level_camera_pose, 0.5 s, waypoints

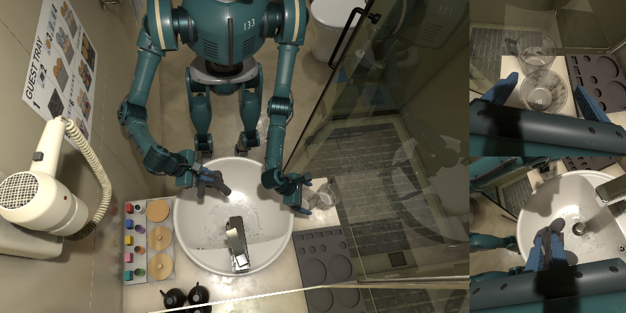R -56 867 329, 65 76 5, -1 8 -100, 14. L 304 996 296, 73 67 -10, -13 -1 -99, 100. Base. Camera 1912, 3 91 42, 100 -3 0
R486717332565576505499508400014 L576749324573567490487499401100 B500500500

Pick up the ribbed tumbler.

R486717332565576506500508400008 L577760324586551491490499401100
